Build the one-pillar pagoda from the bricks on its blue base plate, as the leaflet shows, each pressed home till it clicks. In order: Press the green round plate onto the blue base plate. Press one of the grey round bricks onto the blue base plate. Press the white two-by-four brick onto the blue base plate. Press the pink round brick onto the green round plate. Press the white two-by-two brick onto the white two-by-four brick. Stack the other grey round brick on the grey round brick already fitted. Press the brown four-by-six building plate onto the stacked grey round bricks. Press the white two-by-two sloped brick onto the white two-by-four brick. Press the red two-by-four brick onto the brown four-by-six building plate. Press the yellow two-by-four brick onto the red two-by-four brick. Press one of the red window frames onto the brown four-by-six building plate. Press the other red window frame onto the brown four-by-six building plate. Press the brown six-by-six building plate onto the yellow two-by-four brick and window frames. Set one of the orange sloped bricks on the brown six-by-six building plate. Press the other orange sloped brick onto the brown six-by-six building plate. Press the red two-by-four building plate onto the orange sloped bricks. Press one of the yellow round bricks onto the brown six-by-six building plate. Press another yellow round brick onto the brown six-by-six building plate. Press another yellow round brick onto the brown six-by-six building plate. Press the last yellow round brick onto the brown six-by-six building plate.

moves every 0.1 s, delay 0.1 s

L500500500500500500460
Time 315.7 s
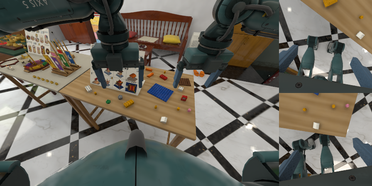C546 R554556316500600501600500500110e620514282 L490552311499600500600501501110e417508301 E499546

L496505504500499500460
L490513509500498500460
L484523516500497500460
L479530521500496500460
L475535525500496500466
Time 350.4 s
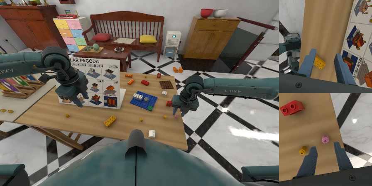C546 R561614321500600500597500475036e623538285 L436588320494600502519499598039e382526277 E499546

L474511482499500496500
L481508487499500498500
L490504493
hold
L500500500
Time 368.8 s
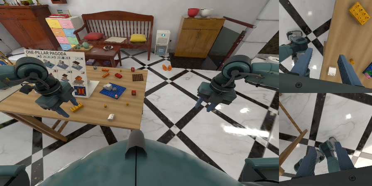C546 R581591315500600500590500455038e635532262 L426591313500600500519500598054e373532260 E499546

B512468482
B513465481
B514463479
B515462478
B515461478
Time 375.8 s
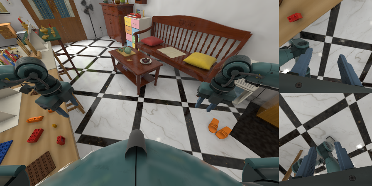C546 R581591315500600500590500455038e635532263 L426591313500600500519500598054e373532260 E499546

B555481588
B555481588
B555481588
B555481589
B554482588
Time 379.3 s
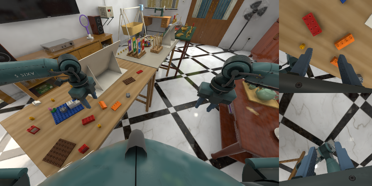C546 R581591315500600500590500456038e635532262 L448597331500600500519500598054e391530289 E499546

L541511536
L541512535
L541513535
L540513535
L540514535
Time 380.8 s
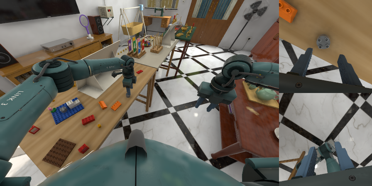C546 R581591315500600500590500456038e635532262 L490614366500600500519500598054e440542313 E499546

L493505498
L487510496
L487516496
L493519498
L498518499
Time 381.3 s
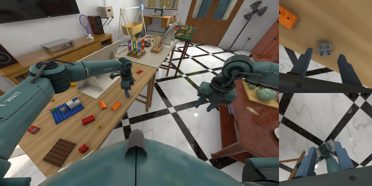C546 R581591315500600500590500455038e635532262 L486618365500600500519500598054e436545312 E499546

L500513500
L500506500
L500502500
hold
L500500500500500500460
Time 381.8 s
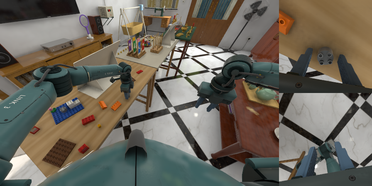C546 R581591315500600500590500455038e635532262 L485623365500600500519500598054e437547312 E499546

L500500500500500500460
L500500500500500500460
L500500500500500500460
L500500500500500500466
hold
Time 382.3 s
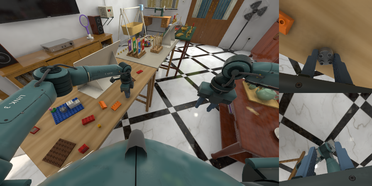C546 R581591315500600500590500455038e635532262 L485623365500600500519500598031e437547312 E499546

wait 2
L498487499500498500500
L495474495500497500500
L485466487500495500500
L473468477500492500500e458474491
L462474471500491500500
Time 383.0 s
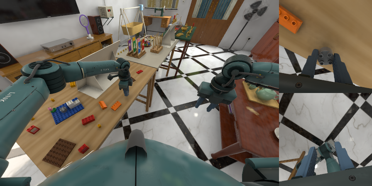C546 R581591315500600500590500456038e635532262 L481613361500600501514500599031e426539310 E499546

L457481468499491499500
L453487469499490500500
L450490470499490500500
L448493473499491500500
L447495476500491500500
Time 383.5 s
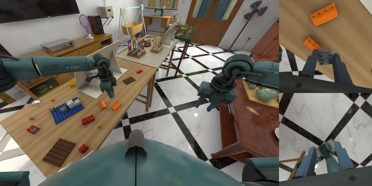C546 R581591315500600500590500455038e635532262 L458604346500600501497499600031e399533297 E499546

L445497479500490500500
L444499481499490500500e466497462
L443500484499491500500
L444500487500491500500
L443502490500491501500
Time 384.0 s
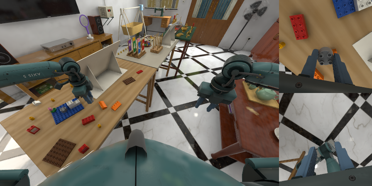C546 R581591315500600500590500455038e635532262 L432603337501600501482499598031e384532281 E499546

L442503493500491501500
L442506496500490500500
L444508499500490500500
L450511502500492500500
L458514503500493501500
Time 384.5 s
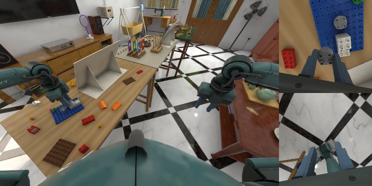C546 R581591315500600500590500456038e635532262 L402606334501600501465500594031e375535266 E499546

L470517503500495501500
L482517503
L493511502500499500500
Le500498502
hold
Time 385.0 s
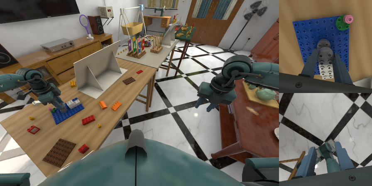C546 R581591314500600500590500455038e635532262 L389613336501600500458500591031e375537265 E499546

hold
L500504497500499500500
L500507495500499501500
L499507495
L498505498
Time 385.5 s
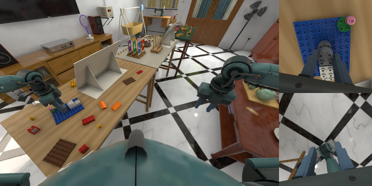C546 R581592315500600500590500456038e635532262 L389615335500600501457499590031e375538264 E499546

L498504499
L499503499
L500505500
L500508500
L500511500
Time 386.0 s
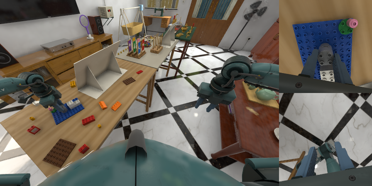C546 R581592315500600500590500456038e635532263 L388617334500600501457499590031e375538264 E499546

L500513500
L500512500
hold
L500508500499500500500
L500504500
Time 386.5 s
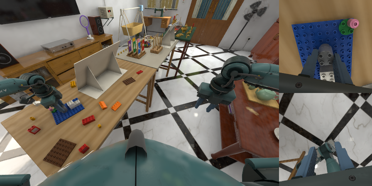C546 R581592315500600500590500456038e634533263 L388618335500600501457499590031e375539265 E499546

L500501500
L500498500
L500497500
hold
hold
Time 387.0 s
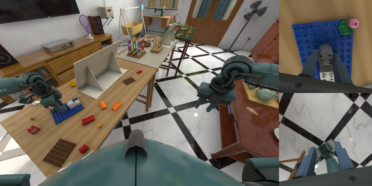C546 R581592314500600500590500456038e635532262 L388617334499600500457500590031e375538264 E499546

hold
L500501500
L500503500500500500510
L500503500500500500509
hold
hold
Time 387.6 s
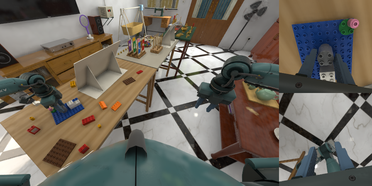C546 R581592315500600500590500456038e635532262 L388618334500600500457500590040e375539265 E499546

L500498500
L500487500
L503474500500499500540
L514466500500496500540
L528467501500493500540
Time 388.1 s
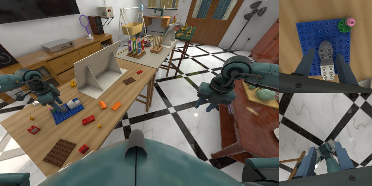C546 R581592315500600500590500455038e635532263 L390609334500600500455500589054e374537263 E499546

L543481502500491500532e505492511
L553498502500490499500e508493519
L556511502500490499500e511497525
L555516502500490499500e512502526
L550519501500491500500
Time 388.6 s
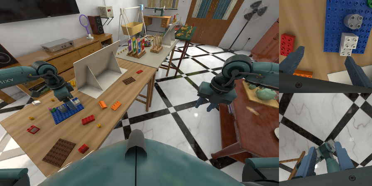C546 R581591314500600500590500456038e635532262 L413606335500600500442500581086e377533270 E499546

L543518502500492500500
L532515502500495499500
L523510501500497499500
L512506500
hold
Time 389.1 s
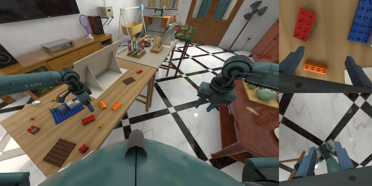C546 R581591315500600500590500456038e635532262 L431614335500600500434500575086e384536281 E499546

L500500500
hold
B500500499
B504498489
B510495471
B517492455
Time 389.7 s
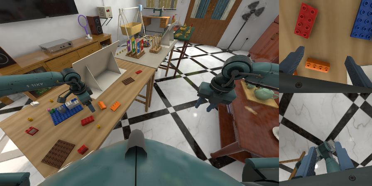C546 R581591315501600500590500455038e635532263 L431614335500600501434500575086e384536282 E499546

B520491447
B518491451
B513494465
B506497483
B506498485
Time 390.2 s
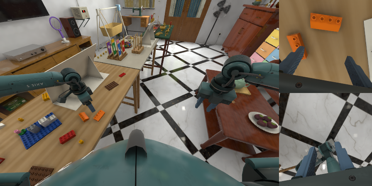C546 R581591314500600500590500456038e634532262 L431614335500600500434500575086e384536281 E498546

B511497472
B518495455
B520494448
B519494452
B513496467
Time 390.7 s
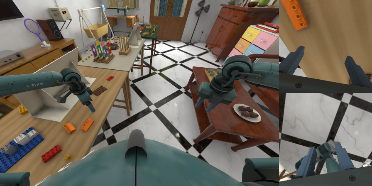C546 R581591314500600500590500456038e634532264 L431614335500600500434500575086e383536278 E499546

hold
hold
hold
hold
hold
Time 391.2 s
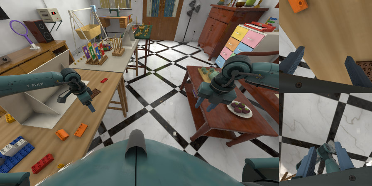C546 R581591315500600500590500455038e635532262 L431614335500600500434500575086e384536282 E499546

hold
L498498511500498500500
L496497523500496500500
L495495535500494500500
L494495541500492500500
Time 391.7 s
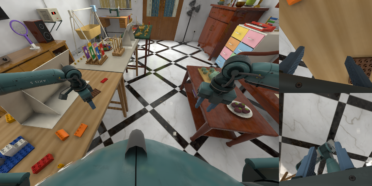C546 R581591315500600500590500456038e635532262 L430613343500600500430500571086e387537286 E499546

L492495546500491500500
L492495549500491500500
L492496549500491500500
L492498547500491500500
L493502542501492500500
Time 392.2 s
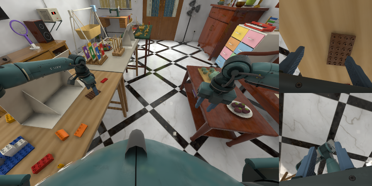C546 R581591315500600500590500456038e635532262 L427611366500600499420501560086e399538296 E499546

L494504536501493501500
L496508525
L497509516500498501500
L498507508
L499502503501500500500
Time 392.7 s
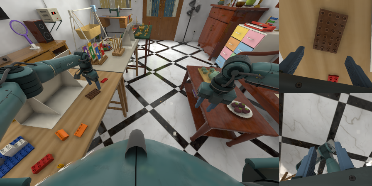C546 R581591314500600500590500456038e635532262 L425614380500600499416500553086e417544307 E499546

hold
hold
L495505493
L491512485
L490519482
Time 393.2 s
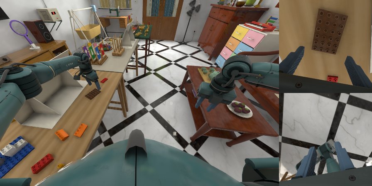C546 R581591314500600500590500456038e635532262 L423615378500600500416500554086e415544306 E499546

L493522485
L496519492
L498514497
L500508500
hold
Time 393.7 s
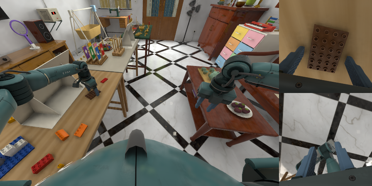C546 R581591315500600500590500455038e635532262 L421624373500600500416500554086e408547302 E499546

hold
L500500500500500500460
L500500500500500500460
L500500500500500500460
L500500500500500500460
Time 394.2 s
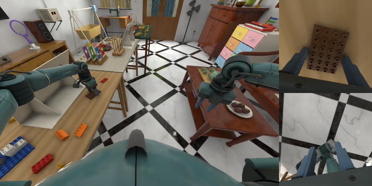C546 R581591315500600500590500455038e635532262 L421624373500600500416500554063e409548302 E499546

L500500500500500500460
L500500500500500500490
L500500500500500500490
L500500500500500500490
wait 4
L501489495500498500500
L502478489500496500500
L504471477500492500500e472475482
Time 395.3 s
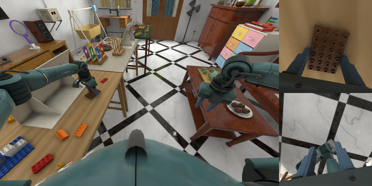C546 R581591314500600500590500456038e635532262 L421622372500600500415500552063e407547302 E499546

L507473465500489500500
L508475461499488500500
L508479464499490499500
L506484471499493499500
L504489479499496500500
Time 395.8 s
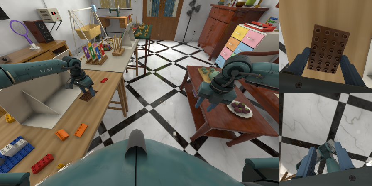C546 R581591315500600500590500456038e635532262 L424608354500600500407500536063e391535289 E499546

L502494489
hold
hold
hold
L501500500 B498500499
B492500494
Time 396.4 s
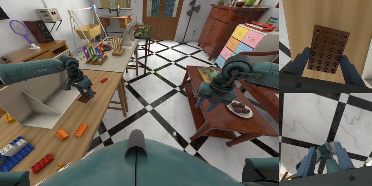C546 R581591315500600500590500456038e635532262 L425607351500600500406500534063e389534288 E499546

B482500488
B472501481
L500499499 B463502474
B456502468
B448502463
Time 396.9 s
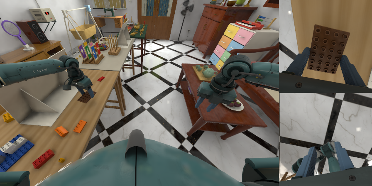C546 R581591314500600500590500455038e635532262 L425607351500600499406500534063e389534288 E499546

B442502459
B437503455
B433504452
B429505450
B427505448
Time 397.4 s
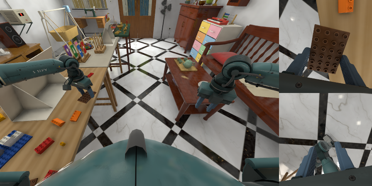C546 R581591314500600500590500455038e635532262 L425607351499600499406500534063e389534288 E499546

B427504448
B428504448
B431504450
B434504453
B439503456
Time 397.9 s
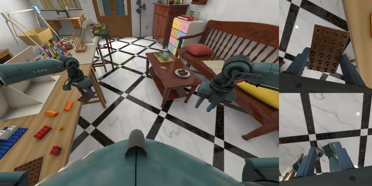C546 R581591315500600500590500456038e635532263 L425607351499600500406500535063e389534288 E499546

B444503460
B451502465
B458502470
B467501476
B476501482
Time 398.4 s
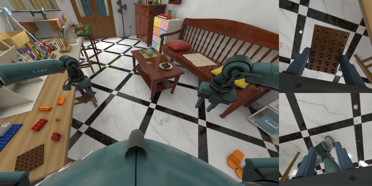C546 R581591315500600500590500456038e635532260 L425607351499600500406500534063e390534287 E499546

B485500490
hold
B498502500
B499505501
B497508502
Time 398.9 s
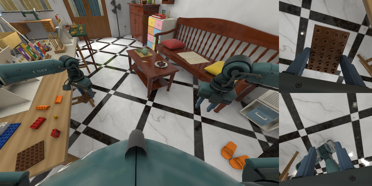C546 R581591315500600500590500456038e635532262 L425607351499600500406500535063e389534288 E499546

B496511503
B495514504
B493517505
B492520505
B491523506
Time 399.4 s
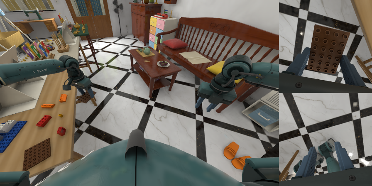C546 R581591314500600500590500456038e633532262 L425607351499600500406500535063e388534287 E499546

B491526507
B490528508
B489530508
B488532508
B487534509
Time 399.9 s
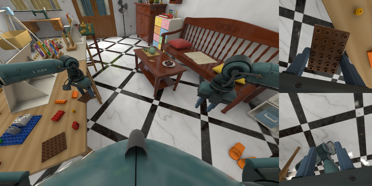C546 R581591314500600500590500456038e635532262 L425607351500600500406500535063e389534288 E499546

B487536510
B486537510
B486539510
B485540511
B485540511
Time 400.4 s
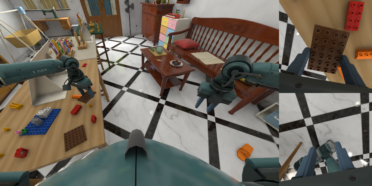C546 R581591314500600500590500456038e635532262 L425607351500600500406500534063e389534288 E499546

B485541511
B485541511
B485541512
B485541511
B485540511
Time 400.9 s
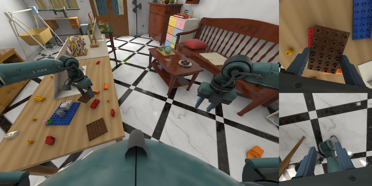C546 R581591314500600500590500456038e635532262 L425607351500600500406500534063e390534288 E499546

B485540511
B486539511
B486538510
B487536509
B487534509
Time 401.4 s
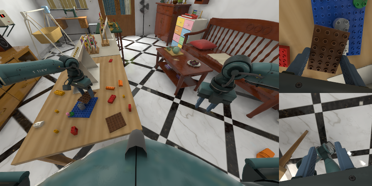C546 R581591314500600500590500455038e633532262 L425607351500600500406500535063e387534287 E499546

B488532509
B489530509
B490528508
B491526507
B492523506
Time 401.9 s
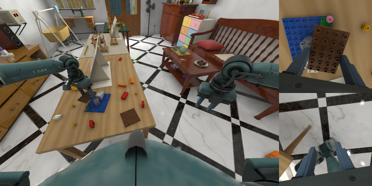C546 R581591315500600500590500456038e635532262 L425607351500600500406500535063e390534288 E499546

B493520505
B493517504
B494515504
B496512503
B497508502
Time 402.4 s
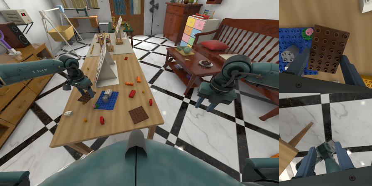C546 R581591315500600500590500456038e635532263 L425607351500600500406500534063e389534288 E499546

B498505501
hold
hold
hold
hold
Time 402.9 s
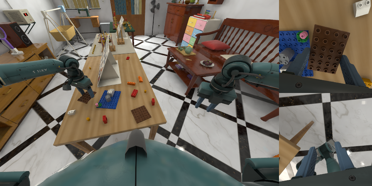C546 R581591314500600500590500456038e635532262 L425607351500600500406500534063e389534288 E499546

hold
L509499503500498500500
L520497506500495500500
L531496509500492500500
L536496511501490500500
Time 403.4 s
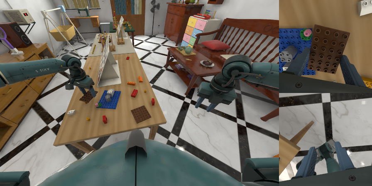C546 R581591315500600500590500455038e635532262 L429606352500600500405500532063e391534290 E499546

L540498513501490500500
L540500513501490499500
L536503511500491499500
L529505509500492499500
L520508506500495500500
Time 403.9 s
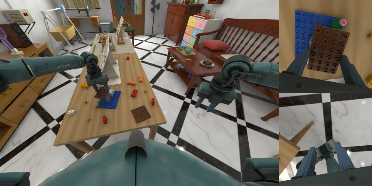C546 R581591315500600500590500455038e635532262 L450606358500600500401500513063e405535301 E499546

L512510504
L505508502
hold
hold
hold
